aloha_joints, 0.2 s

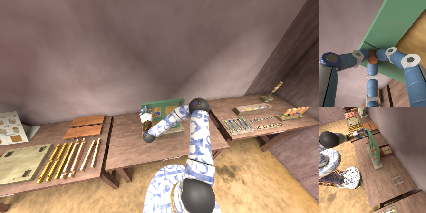R joints 27 67 58 129 4 -94 129, 617 138 379, 100 0 -2, -2 0 -100, 9, tips 0 -13 144, 11 8 145, -10 5 144. Torso joints 592. Base. Head -10 43. Camera 19 136 942, 72 -13 -68, -18 -98 0
[0.473, 1.172, 1.016, 2.258, 0.073, -1.639, 2.244, 0.07, 0.000, -0.013, 0.144, 0.011, 0.008, 0.145, -0.010, 0.005, 0.144, 0.592, 0.000, 0.000, 0.000, -0.178, 0.750]

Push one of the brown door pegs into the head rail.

[0.479, 1.169, 1.016, 2.279, 0.064, -1.647, 2.247, 0.07, 0.000, -0.014, 0.144, 0.012, 0.009, 0.145, -0.009, 0.006, 0.145, 0.592, 0.000, 0.000, 0.000, -0.178, 0.750]
